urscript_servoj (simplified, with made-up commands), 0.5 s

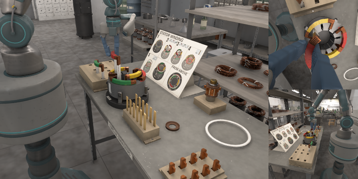R joints 30 15 129 -1 36 110, 373 -205 239, 0 -1 -100, 64 -76 1, 18. Torso joints 256. Base. Camera -292 -941 567, 65 60 -46, 68 -74 0
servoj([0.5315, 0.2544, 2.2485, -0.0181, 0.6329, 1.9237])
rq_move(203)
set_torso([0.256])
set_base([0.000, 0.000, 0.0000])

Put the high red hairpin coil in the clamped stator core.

servoj([0.5302, 0.2981, 2.2613, -0.0223, 0.5750, 1.9289])
rq_move(255)
set_base([0.000, 0.000, 0.0001])
